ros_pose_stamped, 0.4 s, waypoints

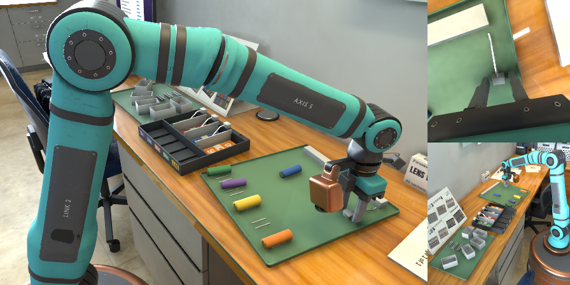R 732 -153 25, 0 0 -100, -2 -100 0, 38. Camera 198 -577 561, 34 80 -50, 92 -39 0
pose: {position: {x: 0.7321, y: -0.1535, z: 0.0253}, orientation: {x: 1.000, y: -0.011, z: 0.001, w: 0.000}}
gripper: {position: 0.0382}

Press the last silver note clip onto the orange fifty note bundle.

pose: {position: {x: 0.7320, y: -0.1534, z: 0.0245}, orientation: {x: 1.000, y: -0.006, z: -0.002, w: -0.001}}
gripper: {position: 0.0002}
